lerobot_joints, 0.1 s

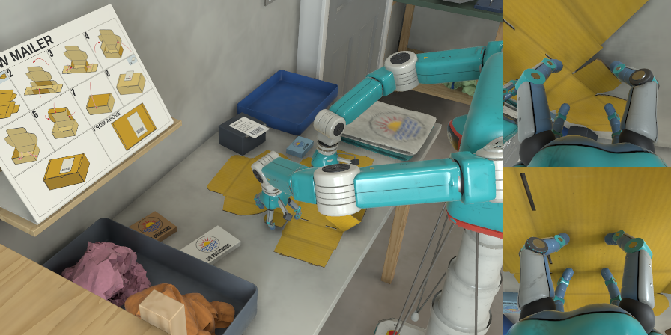R joints 73 17 -84 67 78 -73 20, 481 -38 815, 1 1 -100, 70 72 1, 70, tips 0 -42 123, 41 0 123, 0 42 123, -42 0 123. L joints 74 40 -90 67 112 -53 -58, 542 163 841, 0 -37 -93, -2 93 -37, 88, tips 0 50 124, 52 0 123, 0 -52 123, -52 0 123. Torso joints 481. Base. Camera 115 1286 1868, 34 -73 -59, -91 -42 1
{"right_j1.pos": 73.3, "right_j2.pos": 17.4, "right_j3.pos": -83.7, "right_j4.pos": 67.5, "right_j5.pos": 78.3, "right_j6.pos": -72.6, "right_j7.pos": 19.7, "right_grip.pos": 56, "right_thumb_x.pos": 0.0, "right_thumb_y.pos": -41.7, "right_thumb_z.pos": 123.2, "right_index_x.pos": 41.5, "right_index_y.pos": 0.0, "right_index_z.pos": 123.1, "right_middle_x.pos": 0.0, "right_middle_y.pos": 41.8, "right_middle_z.pos": 123.3, "right_ring_x.pos": -41.9, "right_ring_y.pos": 0.0, "right_ring_z.pos": 123.1, "left_j1.pos": 73.7, "left_j2.pos": 40.3, "left_j3.pos": -90.2, "left_j4.pos": 67.2, "left_j5.pos": 111.6, "left_j6.pos": -53.0, "left_j7.pos": -58.2, "left_grip.pos": 70, "left_thumb_x.pos": 0.0, "left_thumb_y.pos": 49.8, "left_thumb_z.pos": 123.7, "left_index_x.pos": 52.2, "left_index_y.pos": 0.0, "left_index_z.pos": 123.3, "left_middle_x.pos": 0.0, "left_middle_y.pos": -51.7, "left_middle_z.pos": 123.4, "left_ring_x.pos": -51.7, "left_ring_y.pos": 0.0, "left_ring_z.pos": 123.4, "t1.pos": 481.1, "forward.pos": 0.0, "left.pos": 0.0, "turn_left.pos": 0.0}

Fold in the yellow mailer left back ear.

{"right_j1.pos": 71.8, "right_j2.pos": 16.5, "right_j3.pos": -84.6, "right_j4.pos": 65.9, "right_j5.pos": 77.8, "right_j6.pos": -71.1, "right_j7.pos": 19.0, "right_grip.pos": 56, "right_thumb_x.pos": 0.0, "right_thumb_y.pos": -41.8, "right_thumb_z.pos": 123.4, "right_index_x.pos": 54.5, "right_index_y.pos": 0.0, "right_index_z.pos": 124.1, "right_middle_x.pos": 0.0, "right_middle_y.pos": 42.1, "right_middle_z.pos": 123.4, "right_ring_x.pos": -43.0, "right_ring_y.pos": 0.0, "right_ring_z.pos": 124.9, "left_j1.pos": 74.8, "left_j2.pos": 37.7, "left_j3.pos": -91.6, "left_j4.pos": 65.9, "left_j5.pos": 112.2, "left_j6.pos": -52.2, "left_j7.pos": -56.9, "left_grip.pos": 71, "left_thumb_x.pos": 0.0, "left_thumb_y.pos": 51.0, "left_thumb_z.pos": 123.8, "left_index_x.pos": 51.9, "left_index_y.pos": 0.0, "left_index_z.pos": 123.3, "left_middle_x.pos": 0.0, "left_middle_y.pos": -52.0, "left_middle_z.pos": 123.4, "left_ring_x.pos": -52.0, "left_ring_y.pos": 0.0, "left_ring_z.pos": 123.4, "t1.pos": 481.4, "forward.pos": 0.1, "left.pos": 0.0, "turn_left.pos": 0.0}
